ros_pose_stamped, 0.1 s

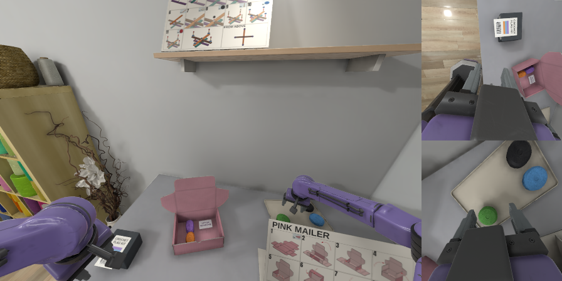R 515 -592 912, 24 -24 -94, -71 -70 0, 75. L 409 195 1112, 26 13 -96, 73 -67 11, 47. Base. Camera 138 -27 1540, 87 -26 -43, -29 -96 0
right_pose: {position: {x: 0.5151, y: -0.5924, z: 0.9122}, orientation: {x: 0.908, y: -0.382, z: 0.158, w: 0.064}}
right_gripper: {position: 0.0753}
left_pose: {position: {x: 0.4085, y: 0.1951, z: 1.1121}, orientation: {x: -0.902, y: -0.406, z: -0.148, w: 0.004}}
left_gripper: {position: 0.0475}
base: {forward: 0.0000, left: 0.0000, turn_left: 0.000}

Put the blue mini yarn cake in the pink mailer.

right_pose: {position: {x: 0.4946, y: -0.6493, z: 0.9003}, orientation: {x: 0.892, y: -0.417, z: 0.158, w: 0.073}}
left_pose: {position: {x: 0.4084, y: 0.1952, z: 1.1121}, orientation: {x: -0.902, y: -0.406, z: -0.148, w: 0.004}}
base: {forward: 0.0001, left: 0.0000, turn_left: 0.000}
